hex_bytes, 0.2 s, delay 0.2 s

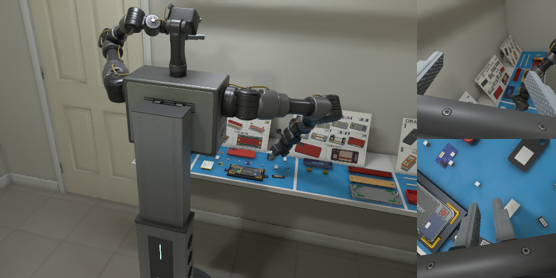R 371 957 1606, -29 86 41, 82 0 58, 18. L -29 298 1600, 98 7 20, 15 42 -89, 110. Base. Camera 1033, 1 47 88, 100 -3 0

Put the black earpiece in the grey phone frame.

70E9667E28DE7FA68FD4E800800800800800800000800800800
